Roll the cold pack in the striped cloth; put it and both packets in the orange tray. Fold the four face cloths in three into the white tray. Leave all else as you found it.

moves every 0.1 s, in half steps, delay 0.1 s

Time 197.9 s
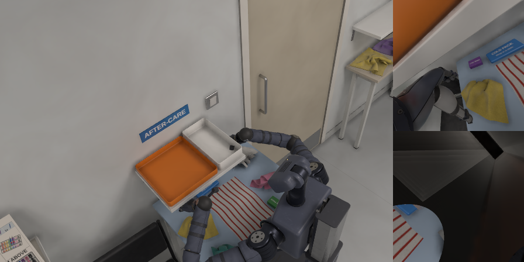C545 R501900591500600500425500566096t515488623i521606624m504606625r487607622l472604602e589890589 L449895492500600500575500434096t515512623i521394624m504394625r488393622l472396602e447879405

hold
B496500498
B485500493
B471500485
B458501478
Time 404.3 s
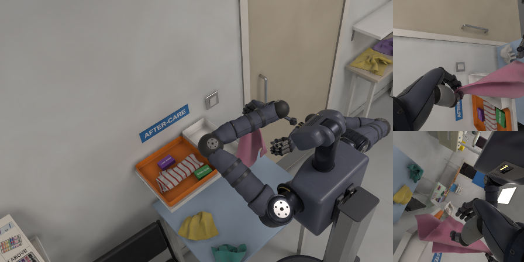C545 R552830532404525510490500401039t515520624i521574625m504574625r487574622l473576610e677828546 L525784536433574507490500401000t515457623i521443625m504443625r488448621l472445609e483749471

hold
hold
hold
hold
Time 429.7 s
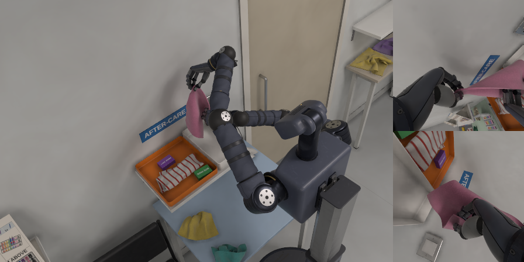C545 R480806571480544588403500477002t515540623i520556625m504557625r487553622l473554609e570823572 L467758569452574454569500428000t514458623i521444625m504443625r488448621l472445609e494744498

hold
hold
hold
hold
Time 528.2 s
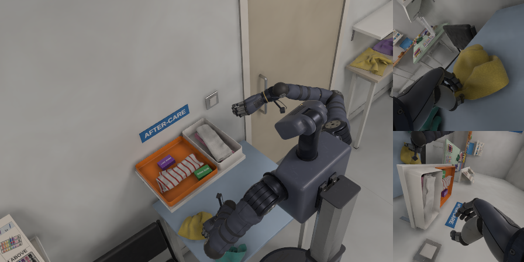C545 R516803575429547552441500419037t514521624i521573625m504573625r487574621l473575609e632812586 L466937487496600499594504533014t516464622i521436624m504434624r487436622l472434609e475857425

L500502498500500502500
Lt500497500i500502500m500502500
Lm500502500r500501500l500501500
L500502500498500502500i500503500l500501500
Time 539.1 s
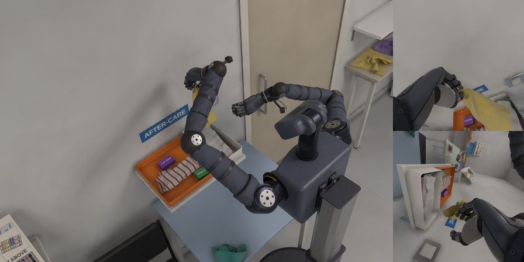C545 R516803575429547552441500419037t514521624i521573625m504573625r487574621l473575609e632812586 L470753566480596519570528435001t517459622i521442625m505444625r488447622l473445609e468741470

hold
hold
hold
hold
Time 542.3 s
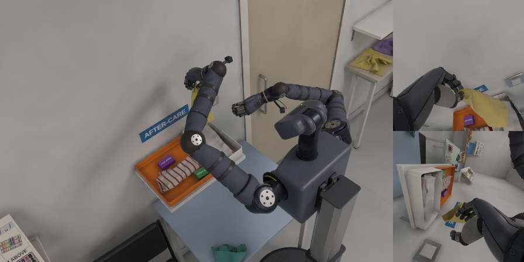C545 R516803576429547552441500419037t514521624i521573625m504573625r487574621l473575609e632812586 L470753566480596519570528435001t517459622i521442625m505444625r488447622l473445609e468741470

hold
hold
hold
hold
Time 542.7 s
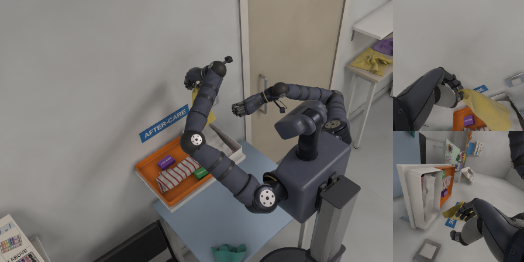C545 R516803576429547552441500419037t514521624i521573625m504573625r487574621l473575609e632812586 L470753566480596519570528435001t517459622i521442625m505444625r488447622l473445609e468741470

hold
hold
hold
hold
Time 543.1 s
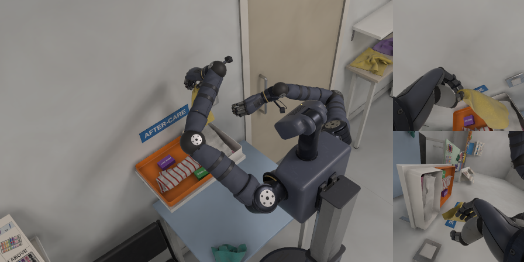C545 R516803576429547552441500419037t514521624i521573625m504573625r487574621l473575609e632812586 L470753566480596519570528435001t517459622i521442625m505444625r488447622l473445609e468741470

hold
hold
hold
hold
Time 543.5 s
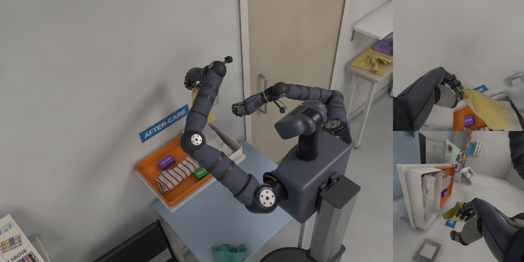C545 R516803576429547552441500419037t514521624i521573625m504573625r487574621l473575609e632812586 L470753566480596519570528435001t517459622i521442625m505444625r488447622l473445609e468741470

hold
hold
hold
hold
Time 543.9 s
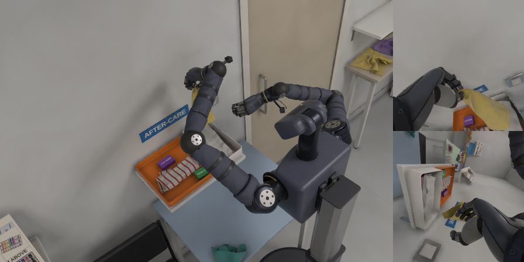C545 R516803576429547552441500419037t514521624i521573625m504573625r487574621l473575609e632812586 L470753566480596519570528435001t517459622i521442625m505444625r488447622l473445609e468741470

hold
hold
hold
hold
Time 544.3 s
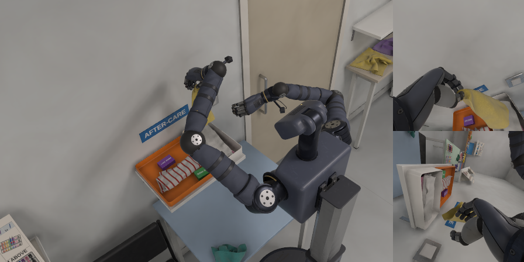C545 R516803576429547552441500419037t514521624i521573625m504573625r487574621l473575609e632812586 L470753566480596519570528435001t517459622i521442625m505444625r488447622l473445609e468741470

hold
hold
hold
hold
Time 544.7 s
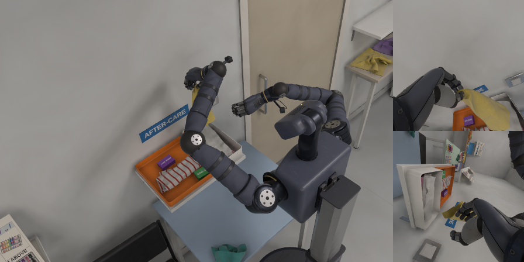C545 R516803576429547552441500419037t514521624i521573625m504573625r487574621l473575609e632812586 L470753566480596519570528435001t517459622i521442625m505444625r488447622l473445609e468741470

hold
hold
hold
hold
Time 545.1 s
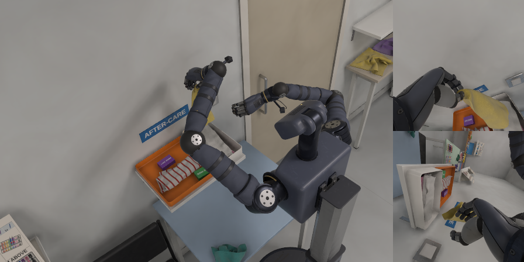C545 R516803576429547552441500419037t514521624i521573625m504573625r487574621l473575609e632812586 L470753566480596519570528435001t517459622i521442625m505444625r488447622l473445609e468741470

hold
hold
hold
hold
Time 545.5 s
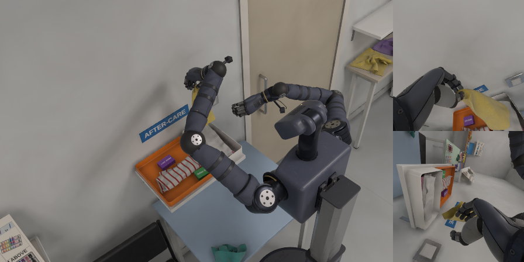C545 R516803576429547552441500419037t514521624i521573625m504573625r487574621l473575609e632812586 L470753566480596519570528435001t517459622i521442625m505444625r488447622l473445609e468741470

hold
hold
hold
hold
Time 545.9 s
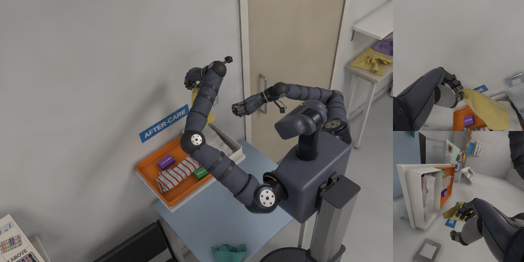C545 R516803576429547552441500419037t514521624i521573625m504573625r487574621l473575609e632812586 L470753566480596519570528435001t517459622i521442625m505444625r488447622l473445609e468741470

hold
hold
hold
hold
hold
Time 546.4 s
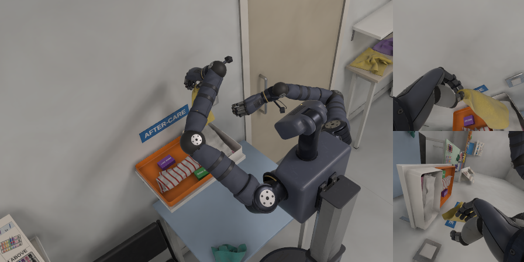C545 R516803576429547552441500419037t514521624i521573625m504573625r487574621l473575609e632812586 L470753566480596519570528435001t517459622i521442625m505444625r488447622l473445609e468741470

hold
hold
hold
hold
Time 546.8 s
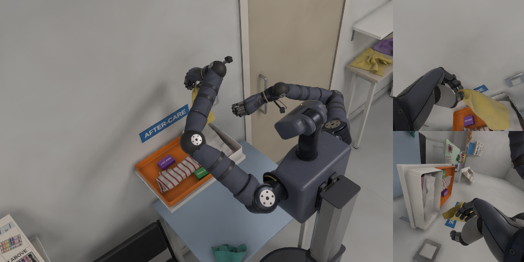C545 R516803576429547552441500419037t514521624i521573625m504573625r487574621l473575609e632812586 L470753566480596519570528435001t517459622i521442625m505444625r488447622l473445609e468741470

hold
R500500500498500500500
R500500502492500501500 L502498498
R500498506484500501500
R501498510476502500500t501499500i500501500l500501500 L502496500
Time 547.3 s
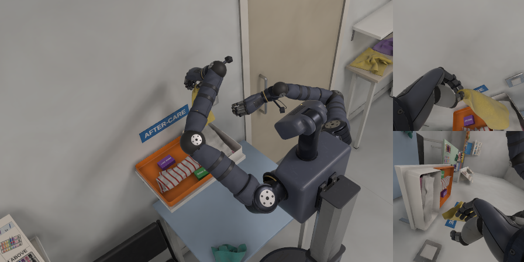C545 R516803576429549550441496419037t514521624i521573625m504573625r487574621l473575609e632812586 L470753566480596519570528435001t517459622i521442625m505444625r488447622l473445609e468741470

R501498510470502500500 L500496500
R499498512468502500500 L500496500
R497496512466504500500 L500496498
R497496512466504500500 L500494498
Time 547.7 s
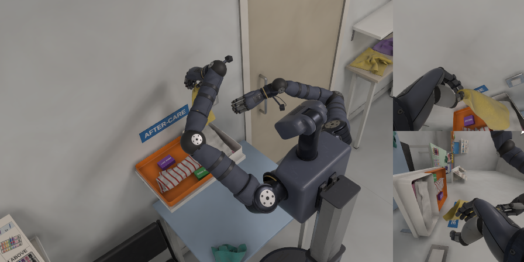C545 R516803578430560539440479423038t515520624i521574625m504573625r487574621l473576610e633813585 L470752566480596519570528435001t517459622i521442625m505444625r488447622l473445609e468741470

R499498512466504502500 L500494498
R499500512466504502500
R497500512466502500500 L502496500
R497498512466502500500 L502496500
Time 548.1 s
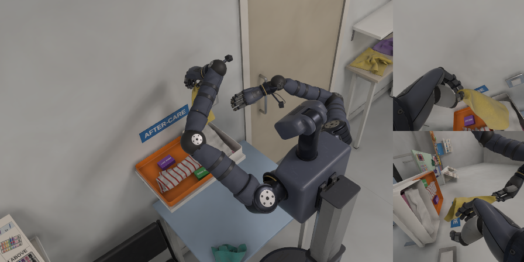C545 R515803580430568524438459433038t515520624i521574625m504573625r487574621l473576610e632815585 L470751566480596519570528435001t517459622i521442625m505444625r488447622l473445609e468740470

R495498512466504500500 L500496498
R495500510466504502500e498506498 L500496498
R495500510466502502500 L500494498
R497500512466502500500
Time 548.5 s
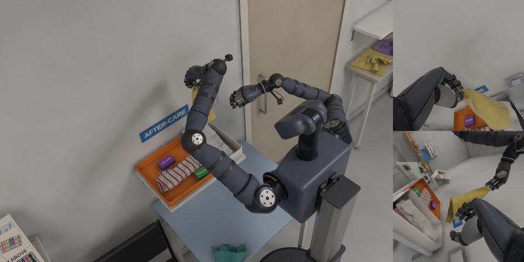C545 R514803582431572507436444447038t515520624i521574625m504573625r487574621l473576610e631817584 L470750566480596519570527435001t517459622i521442625m505444625r488447622l473445609e469740470

R495500512466502500500 L502496498
R495500512466504500500 L500496500
R493500512466504500500 L500494500
R493500512466504500500m500501500
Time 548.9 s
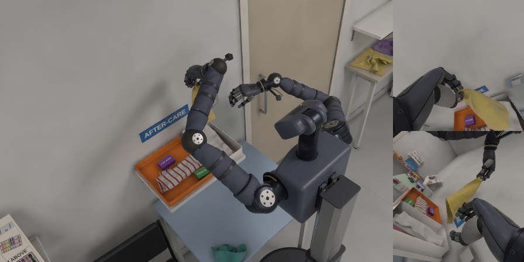C545 R513803584431572489435432465038t515520624i521574625m504573625r487574621l473576610e630820584 L470750566480596519570527435001t517459622i521442625m505444625r488447622l473445609e469740470

R495502510466504500500 L500496498
R495502510466502502500 L500494498
R493500512466502502500 L502494498
R493500512466504500500 L502496498
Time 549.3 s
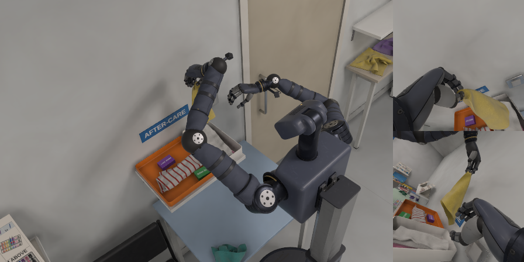C545 R512803585430566472435426485039t515520624i521574625m504574625r487574621l473576610e628823583 L471749566480596519570528435001t517459622i521442625m505444625r488447622l473445609e469739470

R493502512468504500500 L500496498
R493502510466502500500 L500494498
R493504510466502500500e496506498
R492504507466504500500 L502496498
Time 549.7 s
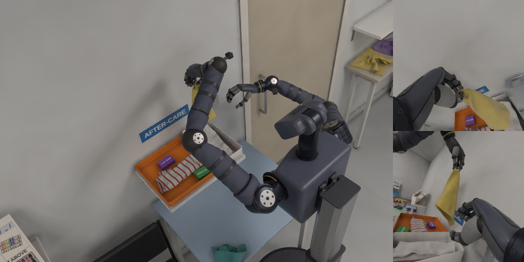C545 R510803587430558457434425506039t515520624i521574625m504574625r487574621l473576610e626826582 L471748565480596519570527435001t517459622i521442625m505444625r488447622l473445609e470739470

R491506509466504498500 L502496498
R490506507466502498500 L502494500
R488508507466502500500 L500494500
R488510505466504500500 L500496498
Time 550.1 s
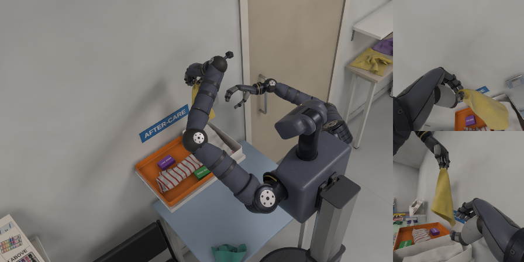C545 R508804589430546446434430527039t515520624i521574625m504574625r487574621l473576610e625828581 L471747565480596519570528435001t517459622i521442625m505444625r488447622l473445609e470739470

R486510505466504500500 L500496498
R486510505466502500500 L500496498
R486510503466502500500 L502494498
R484512503466504498500
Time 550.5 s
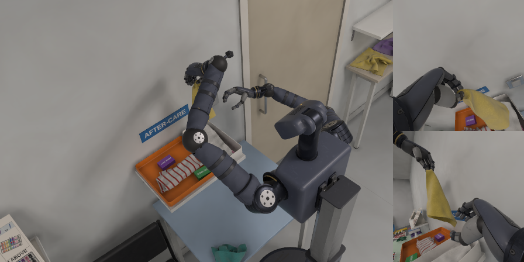C545 R505806590429531437434440545039t515520624i521574625m504574625r487574621l473576610e623832579 L471746565480596519570527435001t517459622i521442625m505444625r488447622l473445609e470738470

R484514503466504498500 L502496500
R484514503466502500500 L500496500
R482514501466502500500 L500496498
R482514501466502498500t500499500i500501500r500501500l500501500 L500496498
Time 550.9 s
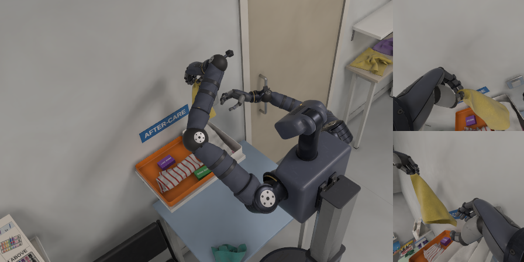C545 R501808590428514432434454560039t515520624i521574625m504574625r487574621l473576610e621835578 L471745565480596519570528435001t517459622i521442625m505444625r488447622l473445609e471738470

R480514501466502498500e494506498 L502496498
R480514501466504500500 L502494498
R480514501466504500500
R480516499466502498500e485520487 L500496500
